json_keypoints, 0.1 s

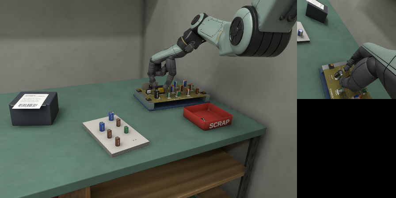R 684 -29 866, 3 3 -100, 72 69 5, 11, tips 19 34 148, 21 78 150, 8 51 80, -13 51 73. Camera -141 365 1177, 85 -36 -38, -37 -93 5
{"arm": {"points": [679.8, -33.0, 986.1, 672.7, -40.2, 865.5, 695.1, -18.4, 867.0], "thumb": [19.1, 34.2, 148.4], "index": [20.8, 77.8, 149.8], "middle": [8.1, 51.3, 80.2], "ring": [-13.4, 51.0, 72.8]}}

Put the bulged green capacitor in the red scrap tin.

{"arm": {"points": [679.1, -72.7, 1002.1, 669.8, -79.1, 881.5, 695.4, -59.8, 882.8], "thumb": [19.2, 33.9, 148.4], "index": [20.9, 77.8, 149.7], "middle": [8.1, 52.3, 88.2], "ring": [-13.4, 49.0, 77.8]}}
